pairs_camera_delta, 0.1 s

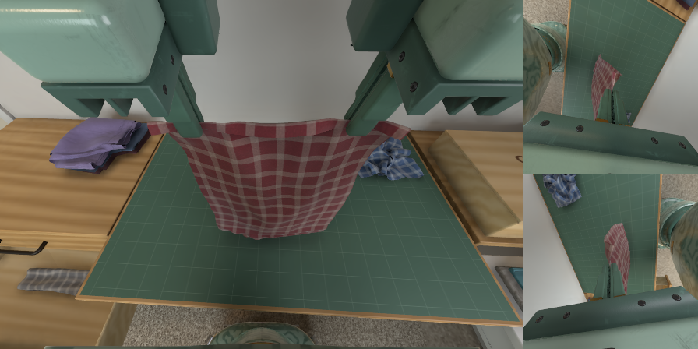R 95 -53 187, -1 38 93, 0 93 -38, 2. L -70 -52 189, 0 39 92, 0 -92 39, 2. Base. Head 0 52. Camera 1280, 0 -62 -79

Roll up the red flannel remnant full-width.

R: position x=+0 y=+3 z=-5 rotation rx=+0.4 ry=+0.0 rz=+0.0 | L: position x=+0 y=+3 z=-5 rotation rx=+0.4 ry=+0.0 rz=+0.0 grip=-2 | base forward=-38 left=+2 turn_left=-0.6 | head pan=+0.0 tilt=+0.1
